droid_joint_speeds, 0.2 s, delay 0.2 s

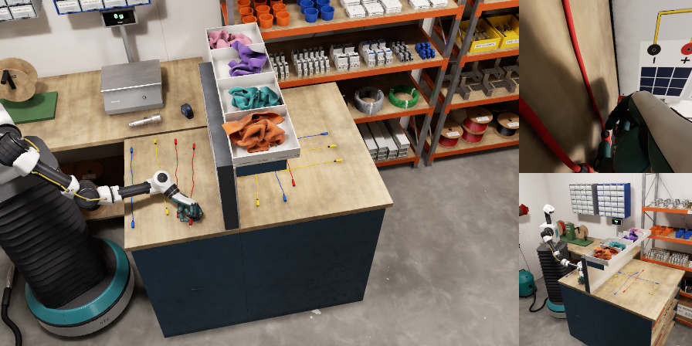R joints 26 20 52 -43 -63 30, 477 -575 2, -38 -63 -68, 82 -57 7, 7, tips 16 31 106, 18 63 108, 6 44 74, -10 40 66, -21 39 60. Torso joints 408. Base. Camera -52 -1787 1691, 41 54 -73, 78 -62 -3

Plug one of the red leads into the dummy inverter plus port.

[0.00, 0.00, 0.00, 0.00, 0.00, 0.00, 1.00, 0.000, 0.000, 0.000, 0.007, -0.015, 0.001, 0.000, 0.000, 0.000, 0.000, 0.000, 0.000, 0.000, 0.000, 0.000, 0.000, 0.000, 0.000, 0.00]
